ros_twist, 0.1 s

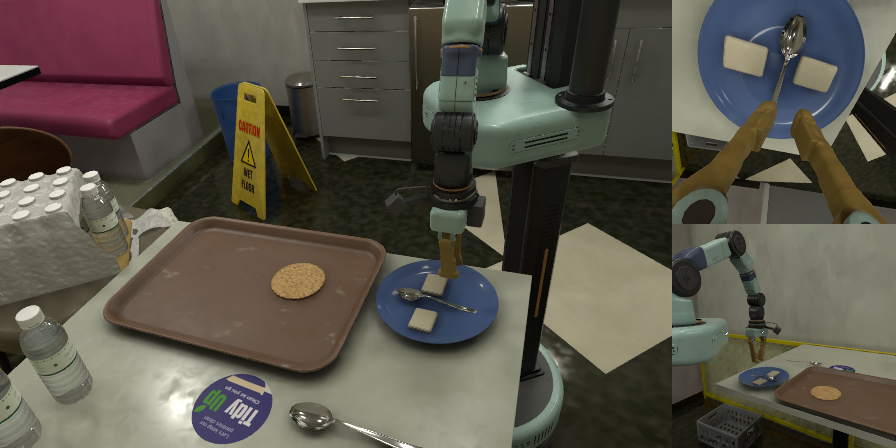R 229 257 91, -1 0 -100, -60 -80 1, 17. Camera 510 824 602, -15 -82 -56, -96 25 -10

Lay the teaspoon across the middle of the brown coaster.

twist: {linear: {x: 0.000, y: 0.000, z: 0.000}, angular: {x: 0.00, y: 0.00, z: 0.00}}
gripper: {position: 0.017}
